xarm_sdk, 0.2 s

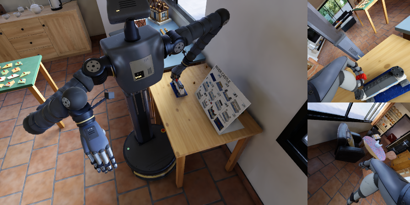R 470 -317 502, 0 0 -100, 100 0 0, 96, tips 15 -12 123, 21 106 124, 4 106 125, -13 107 122, -28 104 102. L -83 347 149, -1 -1 -100, 26 97 -1, 11, tips 14 -32 124, 24 -55 126, 6 -59 125, -10 -42 56, -22 -42 51. Base. Camera 840 -278 1075, -63 28 -73, 48 87 -8
right.set_servo_cartesian([469.8, -317.0, 501.5, -180.0, 0.0, 90.0])
right.set_gripper_position(850)
right.move_thumb(14.9, -12.0, 123.1)
right.move_index(21.1, 105.7, 124.2)
right.move_middle(4.0, 106.3, 125.3)
right.move_ring(-12.5, 106.7, 121.6)
right.move_little(-28.1, 104.4, 102.2)
left.set_servo_cartesian([-83.0, 346.7, 149.4, -179.2, -0.3, 164.9])
left.set_gripper_position(96)
left.move_thumb(14.3, -31.5, 124.4)
left.move_index(24.4, -55.5, 125.9)
left.move_middle(6.5, -59.3, 124.7)
left.move_ring(-10.5, -42.0, 55.9)
left.move_little(-22.1, -42.0, 50.9)
base.move(0.0, 0.0, 0.0)

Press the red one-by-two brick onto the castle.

right.set_servo_cartesian([469.8, -317.6, 501.3, -180.0, 0.0, 90.0])
left.set_servo_cartesian([-101.0, 371.0, 136.3, -179.8, -0.1, 164.2])
left.set_gripper_position(0)
left.move_thumb(16.8, -47.1, 119.6)
left.move_index(21.9, -46.2, 122.8)
left.move_middle(6.0, -53.7, 122.2)
left.move_ring(-10.7, -42.2, 55.7)
left.move_little(-21.4, -41.1, 51.7)
